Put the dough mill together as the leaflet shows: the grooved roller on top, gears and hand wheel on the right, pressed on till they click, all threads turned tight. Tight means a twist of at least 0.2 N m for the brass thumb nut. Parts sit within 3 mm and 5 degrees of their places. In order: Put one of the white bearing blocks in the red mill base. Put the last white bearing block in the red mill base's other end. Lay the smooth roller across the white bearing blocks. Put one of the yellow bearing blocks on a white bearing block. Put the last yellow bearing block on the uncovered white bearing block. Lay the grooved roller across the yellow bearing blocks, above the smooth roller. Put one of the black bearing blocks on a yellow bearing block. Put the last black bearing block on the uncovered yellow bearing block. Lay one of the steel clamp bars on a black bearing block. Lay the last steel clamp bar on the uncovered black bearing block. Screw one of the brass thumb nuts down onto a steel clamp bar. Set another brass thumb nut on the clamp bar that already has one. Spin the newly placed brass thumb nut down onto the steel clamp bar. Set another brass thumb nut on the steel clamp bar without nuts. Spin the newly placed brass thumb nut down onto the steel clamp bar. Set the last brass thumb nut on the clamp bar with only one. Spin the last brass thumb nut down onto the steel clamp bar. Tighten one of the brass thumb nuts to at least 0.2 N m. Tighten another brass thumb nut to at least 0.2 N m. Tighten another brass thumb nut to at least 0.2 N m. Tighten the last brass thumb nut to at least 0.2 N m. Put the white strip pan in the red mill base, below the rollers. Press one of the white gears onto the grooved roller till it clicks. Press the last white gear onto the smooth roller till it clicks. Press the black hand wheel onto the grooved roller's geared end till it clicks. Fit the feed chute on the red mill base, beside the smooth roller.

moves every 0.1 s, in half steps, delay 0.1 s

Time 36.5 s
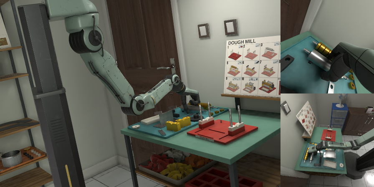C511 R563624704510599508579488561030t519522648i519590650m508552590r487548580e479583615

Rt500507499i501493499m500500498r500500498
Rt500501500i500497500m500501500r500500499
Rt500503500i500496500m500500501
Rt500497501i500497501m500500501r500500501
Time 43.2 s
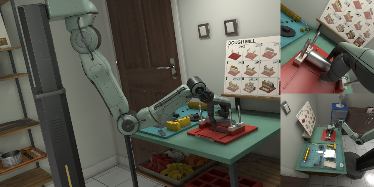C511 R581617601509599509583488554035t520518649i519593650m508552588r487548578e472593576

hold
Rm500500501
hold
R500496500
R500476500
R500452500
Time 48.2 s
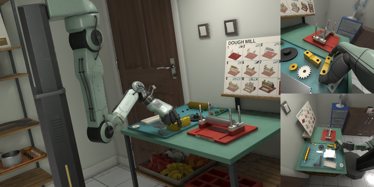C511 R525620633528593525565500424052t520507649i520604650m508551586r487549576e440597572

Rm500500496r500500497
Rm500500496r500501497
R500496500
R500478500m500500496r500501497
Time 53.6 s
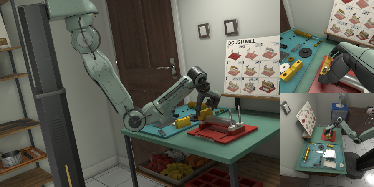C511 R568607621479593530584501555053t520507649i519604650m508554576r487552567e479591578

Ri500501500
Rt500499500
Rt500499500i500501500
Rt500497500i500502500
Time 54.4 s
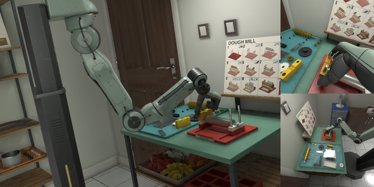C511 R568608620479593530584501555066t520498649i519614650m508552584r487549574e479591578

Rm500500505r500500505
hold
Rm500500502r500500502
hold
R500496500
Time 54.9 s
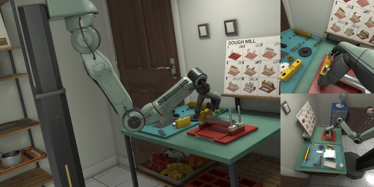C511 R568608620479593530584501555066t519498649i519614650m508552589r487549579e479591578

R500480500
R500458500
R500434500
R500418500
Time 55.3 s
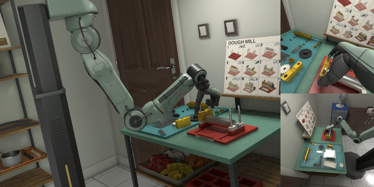C511 R568599620480593530584501555066t519499649i519614650m508552589r487549579e482590579

R500408502
R495414506
R471464523502502502500
R445518542502506502500
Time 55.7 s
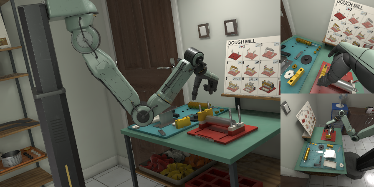C511 R565584622480593530584501554066t519499649i519614650m508552589r487549579e488587580

R434550551500508500500
R434556549500508500500
R436558547502508500500
R439556545502508500500
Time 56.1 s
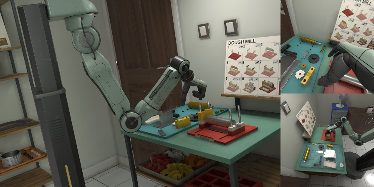C511 R551595633482593532588501548066t519499649i519614650m508552589r487549579e469594582

R443558544502508500500
R450558537502506500500
R467550525
R485540510500502500500
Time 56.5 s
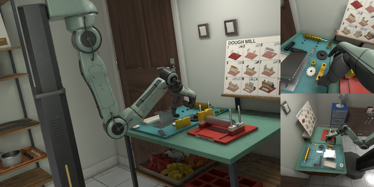C511 R541607641483593533589501545066t519499649i519614650m508552589r487549579e454597580

R496522504
hold
hold
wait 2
R500522500502500500500
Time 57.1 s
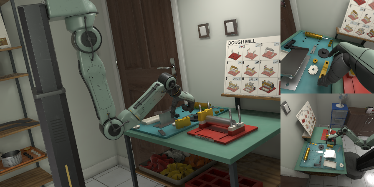C511 R540610642483593533590501544066t519499649i519614650m508552589r487549579e452597579

R500542500
R500546500
R500540500
R500526500
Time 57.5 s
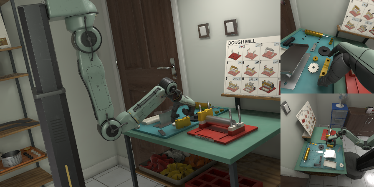C511 R540618642483593534590501544066t519499649i519614650m508552589r487549579e449597578

R500508500500500498500
hold
Rt500501500i500498500
Rt500505500i500494500
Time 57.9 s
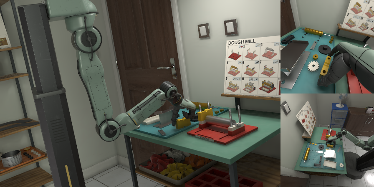C511 R540620642484593534590500544065t519499649i519614650m508552589r487549579e448597578

Rt500508500i500491500
Rt500510500i500495500
Rt500504500i500495500
Ri501496500
Rt500509500i501488500m500500498r500500498
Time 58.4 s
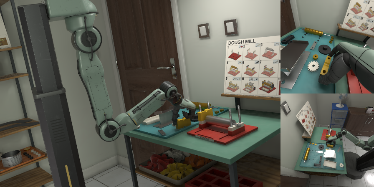C511 R540620642484593534590500544054t519506649i519606650m508552589r487549579e448597578

Rt501518500i502481500m500500496r500500496
Rt501521499i502479499
Rt501523499i502478499m500500496r500500497
Rm500500496r500500497
Rm500500496r500500497
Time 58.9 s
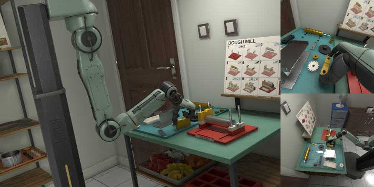C511 R540620642484593534590500544052t519507649i520604650m508552585r487549575e448597578

Rm500500496r500501497
R500496500m500500496r500501497
R500478500
R500456498t502522499m500501497r500501497
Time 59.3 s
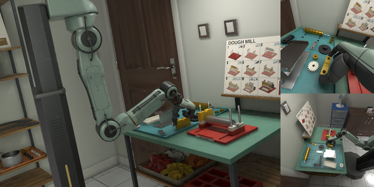C511 R540620642484593534590500544052t519507649i520604650m508552579r487550571e448597578

R502432496
R507416491
R519410478500498500500m500501499r500501498
R532416463
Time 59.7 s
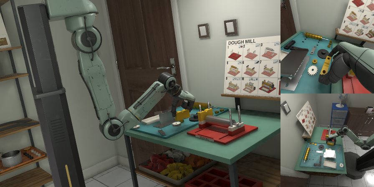C511 R541604640484593534590499544053t520507649i520604650m508553576r487551568e457596580

R546434449500496502500
R555454436
R562470428500496502500
R565480427500494500500
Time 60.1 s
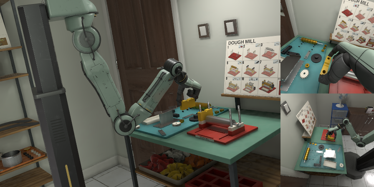C511 R552591628483593534589499546053t520507649i520604650m508554576r487551567e472593580

R567486425
R565488425498496500500
R565488423498496500500
R565488423
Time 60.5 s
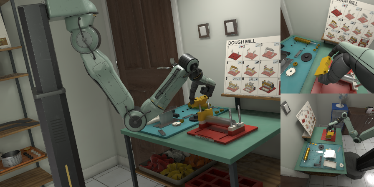C511 R564588614482592533587500549053t521507649i520604650m508554576r487551567e482589576

R567488425498498500500
R565488427498496498500
R565488427500496498500
R563488426500496500500
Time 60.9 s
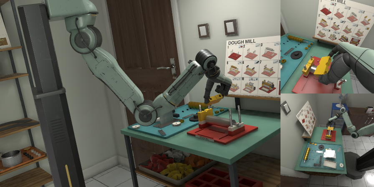C511 R581586595480593532585500552053t520507649i520604650m508554576r487551567e499580567

R561488426
R558488434498498498500
R544494449498498498500
R530502465498498498500
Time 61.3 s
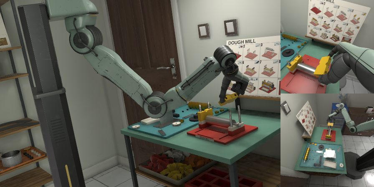C511 R594583580479592532584500554053t520507649i520604650m508554576r487551567e509571559

R514504483
R504500496
hold
hold
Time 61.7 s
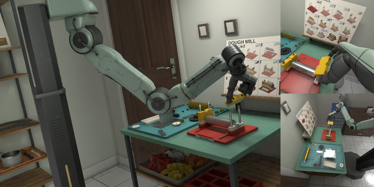C511 R597584577479593532583500555053t520507649i520604650m508554576r487551567e511570558

hold
hold
hold
R491482511
R479470524
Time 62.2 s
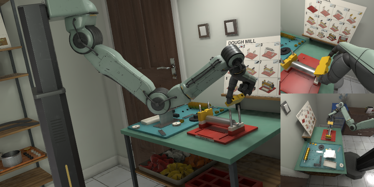C511 R596584577480593531584500555053t520507649i520604650m508554576r487551567e510570559

R460478548502498500500
R442496568502496502500
R433506579
R431508581500496502500
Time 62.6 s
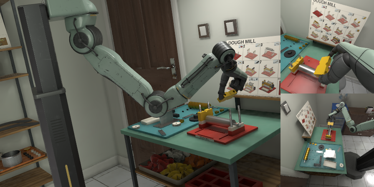C511 R586580589479593531583499556053t520507649i520604650m508554576r487551567e503577565

R431510581
R433510581
R433510581502496500500
R433508581
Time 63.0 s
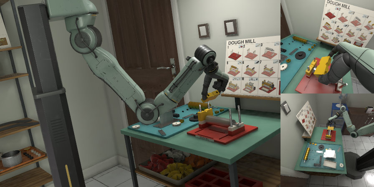C511 R571582607479593531582500557053t520507649i520604650m508554576r487551567e492585574

R433508581502496502500
R431510579
R431510579
R433512579502496502500
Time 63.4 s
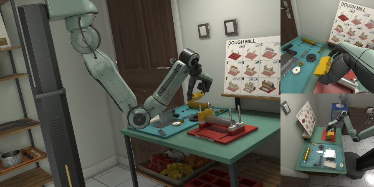C511 R556585624478593531581500559053t520507649i520604650m508554576r487551567e480590580

R437528576
R444546568
R458566550502498500500
R475580529
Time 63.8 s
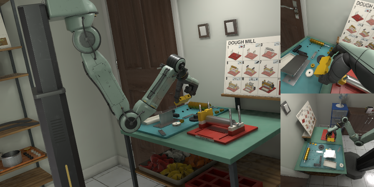C511 R544591639477592530580500560053t520507649i520604650m508554576r487551567e471593583

R489574511
R496554502
R500528498
hold
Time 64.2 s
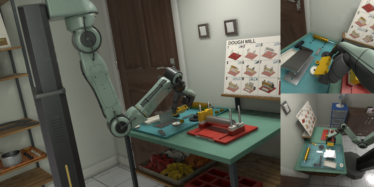C511 R540606642476592531579500561053t520507649i520604650m508554576r487551567e460596581

hold
hold
R500518500
R500536500
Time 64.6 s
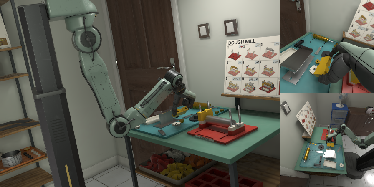C511 R540608642477592531579500561053t520507649i520604650m508554576r487551567e459596581

R500538500
R500528500
R500522500
R500520500
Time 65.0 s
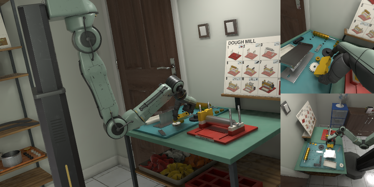C511 R540615642477592531579500561053t520507649i520604650m508554576r487551567e456596580

R498522500
R498520500t501517500i501483500
R500512500t500506500i500494500
Rt500499500i500501500
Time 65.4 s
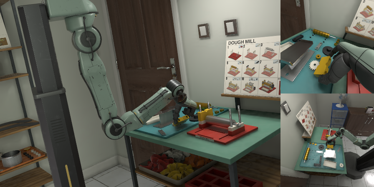C511 R540619642476592531579500561053t520507649i520604650m508554576r487551567e455596580

hold
Rt500499500
Ri500501500
Rt500497500i500503500
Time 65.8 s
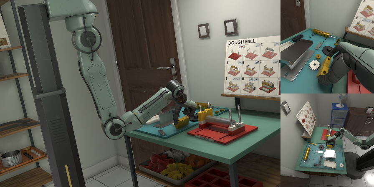C511 R540619642477592531579500561057t520504649i520606650m508554576r487551567e454596580

Rt500493500i500508500m500499504r500499504
Rt500492500i500508500m500498508r500498506
Rt500496500i500505500m500498509r500499506
Ri500501500m500500507r500499507
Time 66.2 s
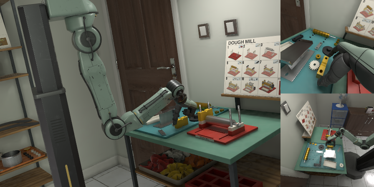C511 R540619642477592531579500561067t520497649i519614650m508552582r487550572e454596580

Rt500501500m500500506r500499506
Rt500501500r500499505
hold
hold
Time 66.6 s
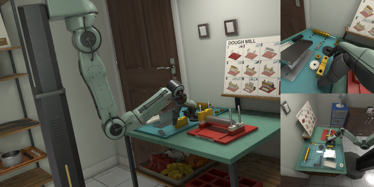C511 R540619642477592531579500561066t520498649i519614650m508552589r487549579e454596580

R500480500
R500460500
R500442500
R500440500
